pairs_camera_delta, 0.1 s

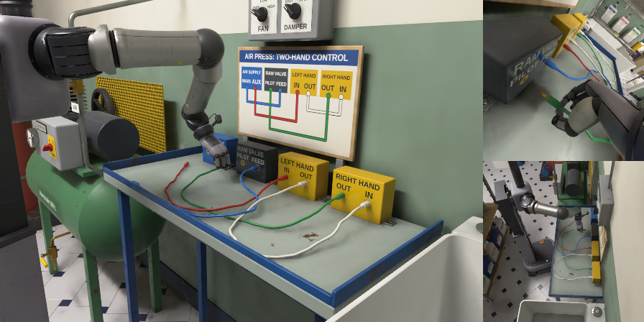R -56 27 1174, 15 87 47, 59 30 -75, 0, tips 14 29 91, 16 45 92, 6 38 54, -8 36 47. Base. Camera 386, 1 -96 -27

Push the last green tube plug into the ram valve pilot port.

position x=+7 y=+1 z=+3 rotation rx=-0.3 ry=+1.1 rz=+0.9 grip=-1 thumb thumb_x=+1 thumb_y=+6 thumb_z=-3 index index_x=+1 index_y=-5 index_z=-3 middle middle_x=+0 middle_y=+0 middle_z=+0 ring ring_x=+0 ring_y=-1 ring_z=+0 | base forward=+0 left=+0 turn_left=+0.0
